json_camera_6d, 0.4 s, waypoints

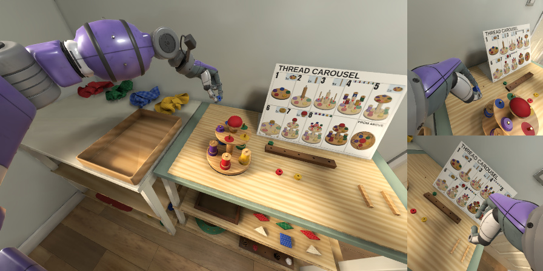R 466 13 284, 0 73 68, 17 -67 72, 12, tips 17 28 106, 18 66 108, 6 43 74, -10 40 66. L 50 -136 474, 44 82 36, -55 57 -61, 8, tips 15 -30 124, 16 -61 125, 7 -45 64, -11 -42 57. Base. Head 20 43. Camera 436, 0 -73 -68
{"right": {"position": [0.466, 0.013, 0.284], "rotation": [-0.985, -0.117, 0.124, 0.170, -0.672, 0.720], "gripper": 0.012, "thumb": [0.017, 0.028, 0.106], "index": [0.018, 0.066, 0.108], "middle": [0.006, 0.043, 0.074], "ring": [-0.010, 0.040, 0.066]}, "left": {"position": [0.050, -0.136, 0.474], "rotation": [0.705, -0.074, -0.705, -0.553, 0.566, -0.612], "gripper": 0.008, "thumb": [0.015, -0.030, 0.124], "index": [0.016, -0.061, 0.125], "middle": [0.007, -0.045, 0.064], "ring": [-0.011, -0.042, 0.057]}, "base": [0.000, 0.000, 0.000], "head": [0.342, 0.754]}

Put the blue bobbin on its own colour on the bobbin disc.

{"right": {"position": [0.466, 0.013, 0.285], "rotation": [-0.985, -0.117, 0.124, 0.170, -0.672, 0.721], "gripper": 0.012, "thumb": [0.017, 0.027, 0.106], "index": [0.017, 0.066, 0.108], "middle": [0.006, 0.043, 0.074], "ring": [-0.010, 0.040, 0.066]}, "left": {"position": [0.070, -0.115, 0.450], "rotation": [0.329, -0.357, -0.874, -0.773, 0.430, -0.466], "gripper": 0.000, "thumb": [0.016, -0.037, 0.123], "index": [0.017, -0.054, 0.123], "middle": [0.007, -0.045, 0.064], "ring": [-0.011, -0.043, 0.057]}, "base": [0.000, 0.000, 0.000], "head": [0.341, 0.754]}
